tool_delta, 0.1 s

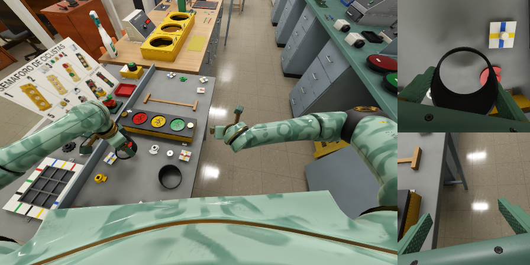R 114 492 327, -2 76 65, 100 1 1, 107. L -311 509 246, 1 100 -1, -76 1 64, 87. Base. Camera 591, 0 85 53, 100 0 0

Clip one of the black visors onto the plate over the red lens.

R500500500 L479524486499499463490 B500500500
